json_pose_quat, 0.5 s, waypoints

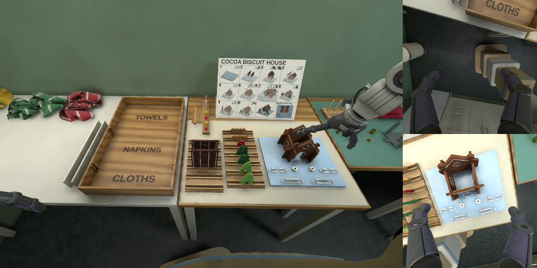R 358 -547 183, 21 -8 -97, -55 -84 -5, 126, tips 0 -83 141, 0 83 141. L 291 329 314, 1 0 -100, 0 -100 0, 121, tips 0 69 146, 0 -69 147. Base. Camera 91 -23 673, 63 -17 -76, -26 -97 0
{"right": {"position": [0.358, -0.547, 0.183], "rotation": [0.009, 0.951, -0.286, 0.113], "gripper": 0.126, "thumb": [0.000, -0.083, 0.141], "index": [0.000, 0.083, 0.141]}, "left": {"position": [0.291, 0.329, 0.314], "rotation": [0.001, 1.000, 0.000, 0.003], "gripper": 0.121, "thumb": [0.000, 0.069, 0.146], "index": [0.000, -0.069, 0.147]}, "base": [0.000, 0.000, 0.000]}

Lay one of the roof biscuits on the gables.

{"right": {"position": [0.361, -0.547, 0.182], "rotation": [0.009, 0.952, -0.287, 0.111]}, "left": {"position": [0.294, 0.328, 0.313], "rotation": [0.001, 1.000, 0.000, 0.002], "gripper": 0.120, "index": [0.000, -0.068, 0.146]}, "base": [-0.021, 0.023, -0.082]}
